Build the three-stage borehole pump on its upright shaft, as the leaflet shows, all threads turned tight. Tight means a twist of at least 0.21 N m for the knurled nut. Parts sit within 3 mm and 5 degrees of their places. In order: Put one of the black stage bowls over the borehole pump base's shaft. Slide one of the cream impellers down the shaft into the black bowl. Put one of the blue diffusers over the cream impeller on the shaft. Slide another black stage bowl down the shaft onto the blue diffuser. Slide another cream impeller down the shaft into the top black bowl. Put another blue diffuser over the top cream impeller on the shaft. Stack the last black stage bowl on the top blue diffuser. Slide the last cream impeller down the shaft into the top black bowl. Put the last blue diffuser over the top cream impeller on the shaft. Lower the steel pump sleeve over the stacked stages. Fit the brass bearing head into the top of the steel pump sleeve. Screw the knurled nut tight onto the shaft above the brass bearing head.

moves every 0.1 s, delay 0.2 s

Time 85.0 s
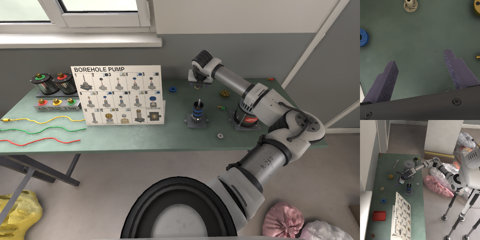C552 R527616405508585553599500484068e573574300

R505519548503500499500
R505520548503500499500
R505519547
R504517541502500499500
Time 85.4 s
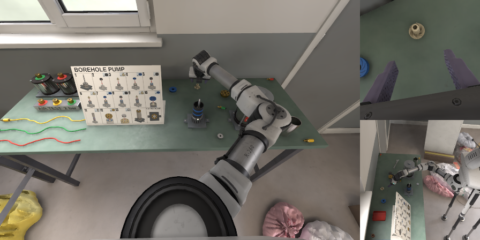C552 R530624426509583555599500484068e563579312

R503513533
R502508521502500500500
R501504509
hold
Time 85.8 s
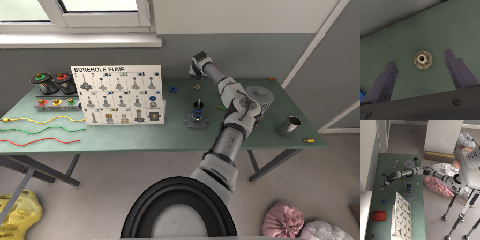C552 R532630444509582557599500484068e549582323

hold
hold
hold
hold
R499500499
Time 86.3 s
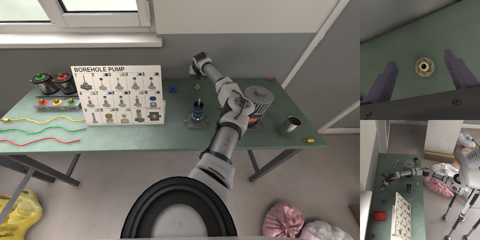C552 R532631446509581558599500484068e547583324

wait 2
R500501500500499500467
R500504501500495500500
R500509502500491500500
R500513502500487500500
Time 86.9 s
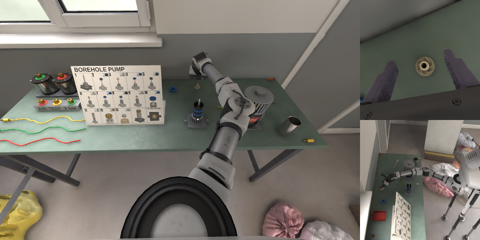C552 R531631446509581558599500485068e548583324

R499516501500484500500
R500517501500484500500
R500518501500485500500
R499518501500488500500
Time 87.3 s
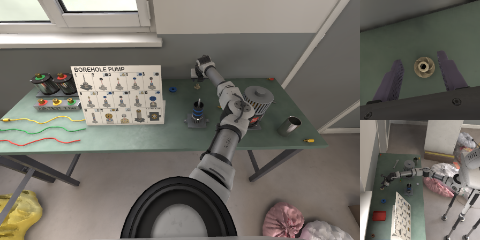C552 R531636447498581559600500503043e548587323

R499516500500492500500
R499510500
hold
hold
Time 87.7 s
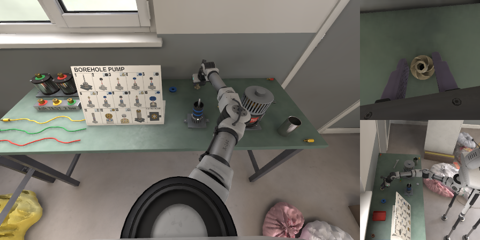C552 R531644447488581557598500521035e547592323

hold
R500500500500500500465
hold
hold
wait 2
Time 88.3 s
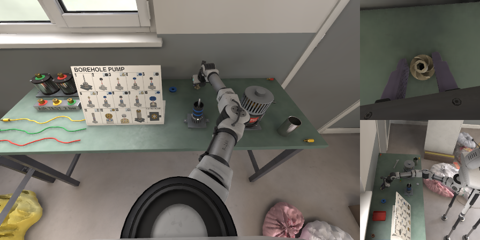C552 R531645447488581557598500521031e546592323

hold
R501493496
R502482489
R502471480500501500500
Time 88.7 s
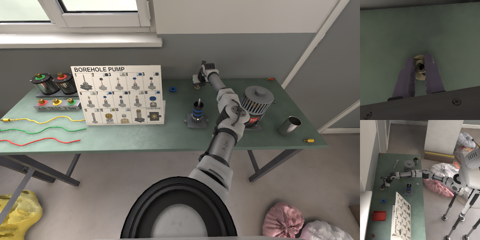C552 R531645447488581557598500521014e546592323

R501465472
R498464465500502500500
R496467461500503500500
R494470458
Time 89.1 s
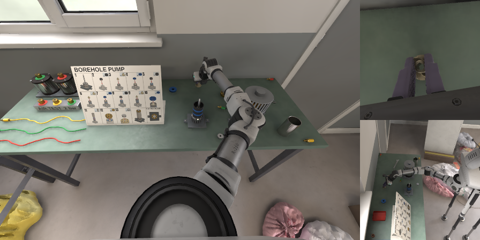C552 R531634439489581558598500520014e557588317

R493472458499502501500
R492472458500503501500
R492472457500503500500
R493472456499503500500
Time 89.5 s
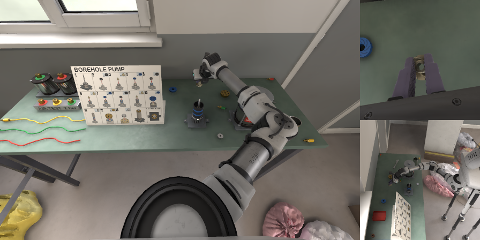C552 R529621421491581558599500516014e570581304

R494474455499503500500
R494477455500503500500
R494480453500503501500
R495483452499503501500e513494472
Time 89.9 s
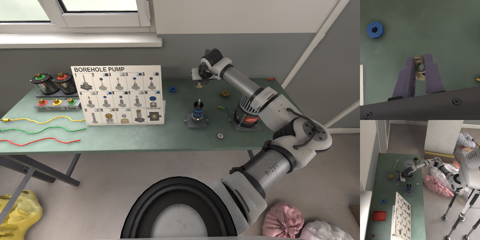C552 R526609402494581559599499512014e578575292

R497486451499503500500
R497489450500503500500
R498492450500503500500
R499496455499503500500
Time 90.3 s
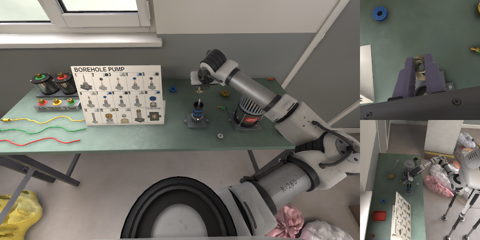C552 R524602382496581559600500507014e584572279

R499498465
R499499478
R500500490
hold
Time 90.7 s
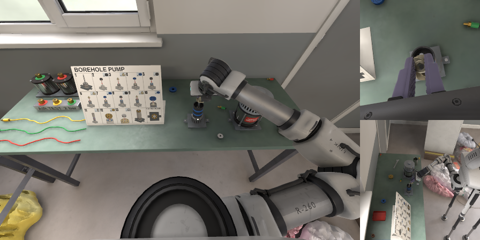C552 R523600363499581559600499503014e588570267

hold
hold
R500500512500502501500
R499501523501503501500
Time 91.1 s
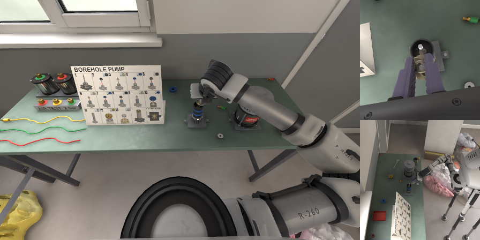C552 R523600360499581559600500503014e588570264

R499502523501503500500
R500502517500503500500
R500505510
R500508505
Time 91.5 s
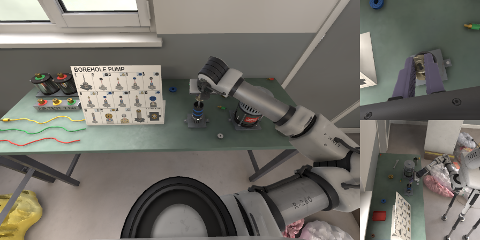C552 R523600368500581559600500499014e587570270

hold
hold
R500500500
hold
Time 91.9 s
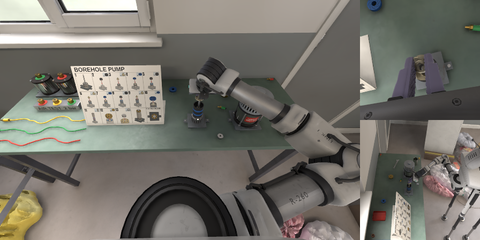C552 R523602370501581559600501498014e586571273

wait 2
R500501500
R500504500
R500506500
R500506500
R500504500
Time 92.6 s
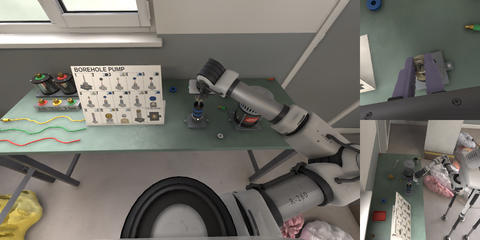C552 R523604370501581559600501498014e586571273

R499504500
hold
hold
hold
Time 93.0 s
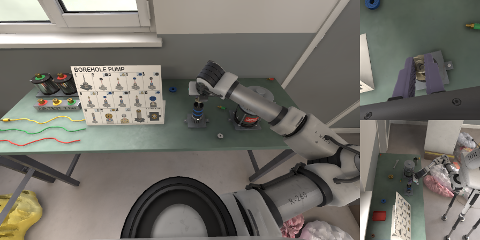C552 R523605370501581559600500498014e586572273

R500505500
R500512500
R499519501
R499521501
R499529501
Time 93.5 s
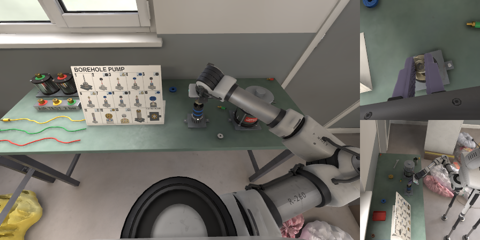C552 R523608370501581559600500498014e586573273

R499532501
R499529501
R499526501
R498520501
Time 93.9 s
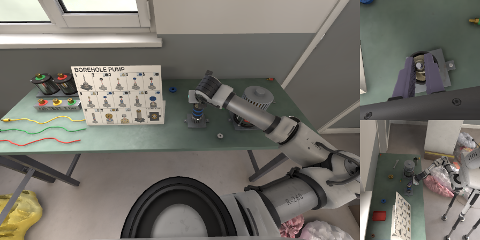C551 R523616371501580560600500498014e587578272

hold
hold
R499508501497500500510
R499502501497500500509
R498500501
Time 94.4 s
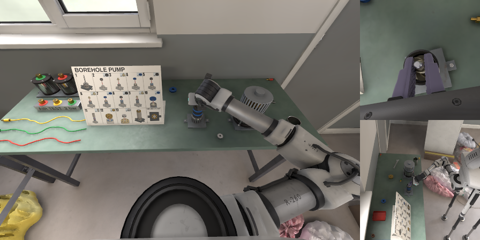C551 R523618371501579561600500498014e587580272

hold
hold
R500500500
R500497500
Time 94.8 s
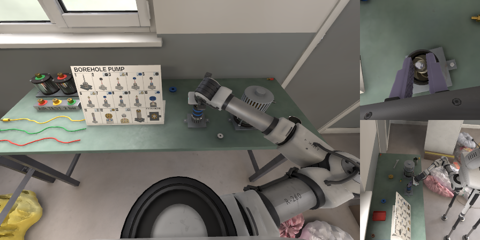C552 R523617370501581559600500498023e587579272

R500494500
R500494500
hold
hold
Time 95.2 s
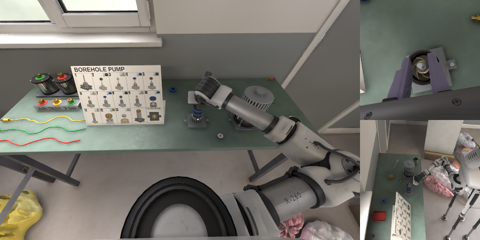C552 R523616370501581559600500498023e587578273

hold
R499487502500500500540
R497475506500499500540
R492477515500497500540
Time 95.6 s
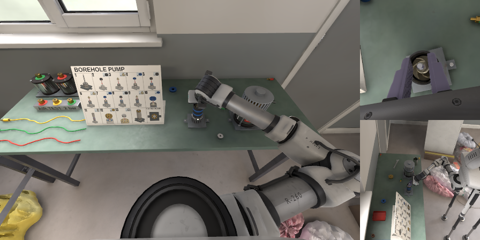C552 R523615370501581559600500498023e587578273

R487488525500496500540
R482502534500496500537
R479514540500495500500
R478520542500495500500
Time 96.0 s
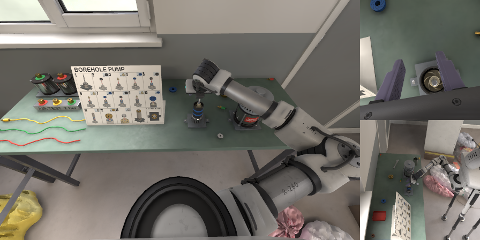C552 R519607378498581559600500503053e584573279

R477521543500495500500
R477521543501495500500
R477522542500495500500
R478521542500495500500
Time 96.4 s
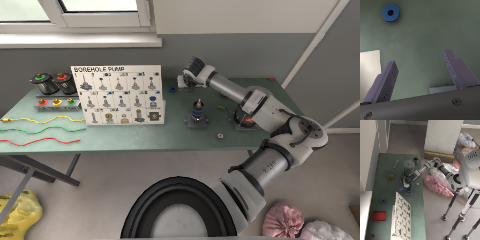C552 R509615397494581558600500510068e576576296

R478521543500494500500
R478521543501494500500
R478522542501495500500
R478521542500495500500
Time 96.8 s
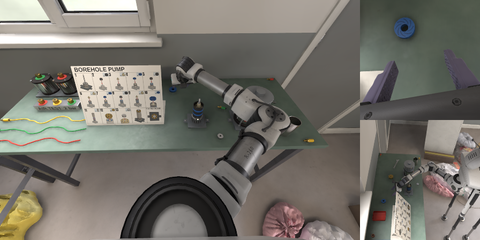C552 R500624415489582557598500518068e565580310

R479520540500495500500
R482517533501496500500
R487513524501497500500
R494507513
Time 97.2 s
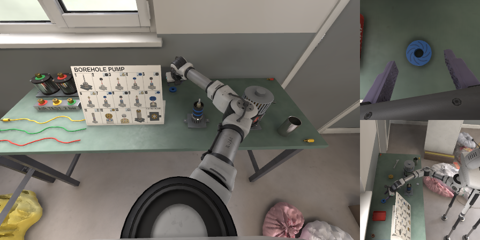C552 R491632433485582556597500525068e550585322

hold
hold
R500500500
R500503501
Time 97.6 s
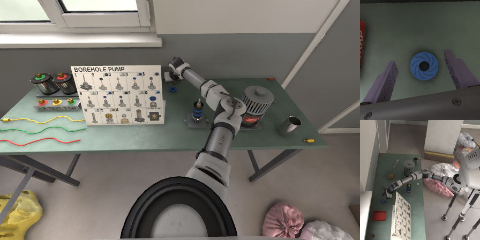C552 R488635438484581556596500527068e543587326

R499515502
R499527503
R499529502
R500523500
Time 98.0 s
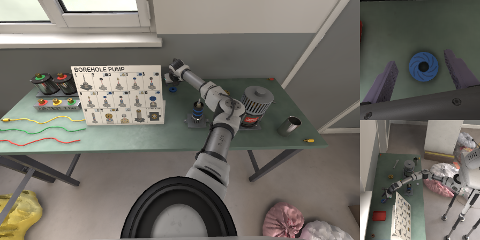C552 R488639438484581556596500527068e542588327

R501512500
hold
R500500500
hold
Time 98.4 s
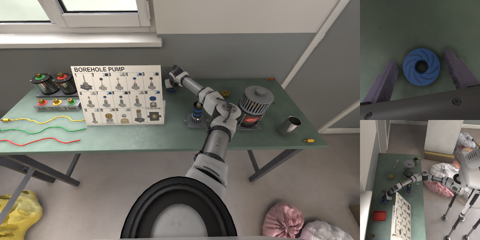C552 R488647439484581556596500527068e541593326

R500500500500500500460
R500500500500500500460
R500500500500500500460
R500500500500500500460
R500500500499500500460
R500500500500500500490
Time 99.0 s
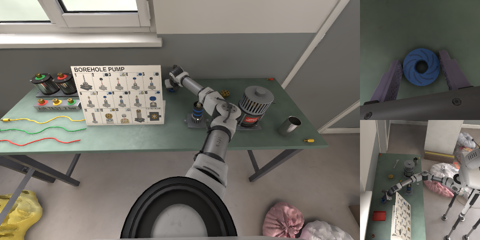C552 R488647439484581556596500527051e541593326

R500498499500500500490
R503487493500500500490
R505475485
R509466477500501500500
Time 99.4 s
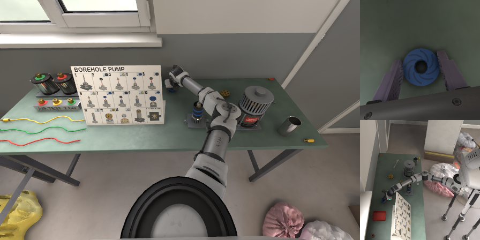C552 R488647438484581556596500527050e541592326

R512462471500502500500
R515463466500503500500
R516466463499504500500
R517467462499504500500
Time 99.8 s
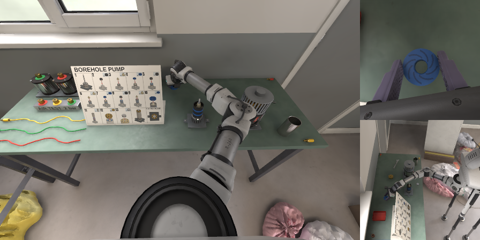C552 R492634429485581557597500526050e551586321

R517467462499504500500
R518469461500504500500
R518470460500504500500
R519473459499504500500
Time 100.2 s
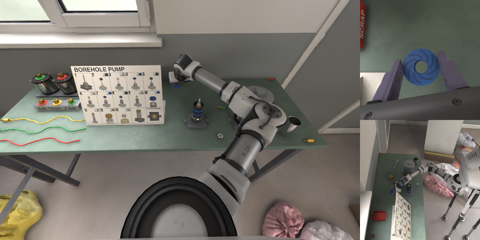C552 R499619413489581557598500520050e564579311

R519475457499505500500
R520479456500505500500
R521482454500504501500
R521486453499504501500
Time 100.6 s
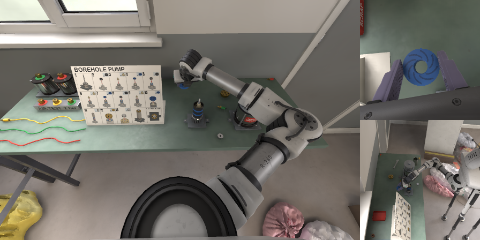C552 R507607395493581558599499513050e575572298

R521490453499505500500
R521494453499504500500
R520497454499504500500
R517498461500503500500
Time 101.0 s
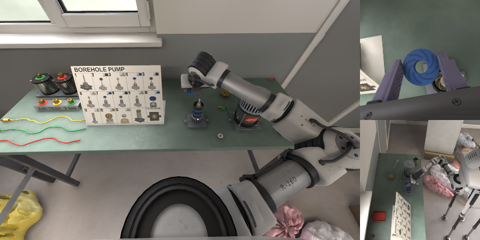C552 R515601375496581558600500507050e584570281

R513500471500503500500
R507500485
hold
R500501500
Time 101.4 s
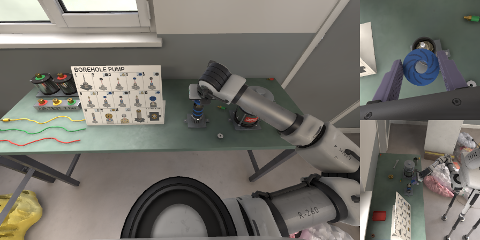C552 R523600358499581559600500502050e588571264

hold
R500500502
R500501514
R500502526
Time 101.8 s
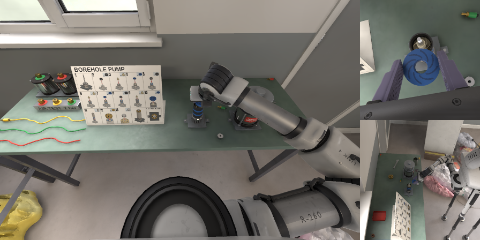C552 R523600357499581558600500501050e589571263

R500503528
R500502523
R500504515
R500507508
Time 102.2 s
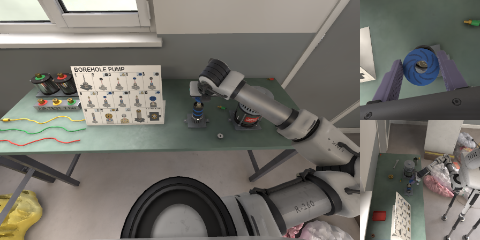C552 R523601366499581558600500501050e587571269

R500514504
R500521501
R500525500
R500526500
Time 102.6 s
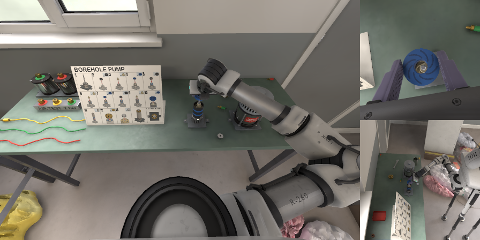C552 R523604370499581558600500501050e586572273

R500521500
R500513500
R500506500
hold
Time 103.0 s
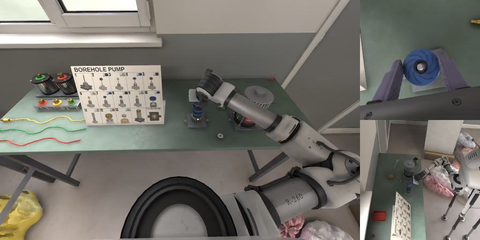C552 R523615370499581558600500501050e587578272

hold
hold
R500500500500500500525
hold
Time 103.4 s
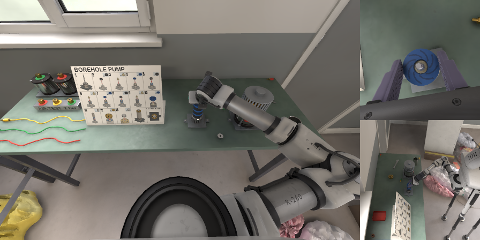C552 R523616370499581559600500501050e587579272

hold
hold
hold
hold
R500498498
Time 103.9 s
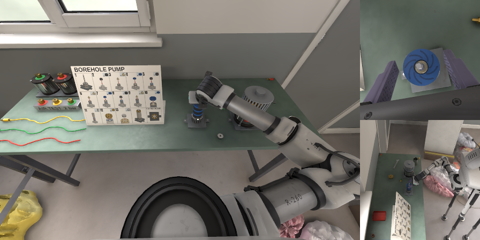C552 R523616370499581559600500501074e587579272

R504489490500501500500
R510480480500503500500
R525480474500506500500
R539486472500509500500
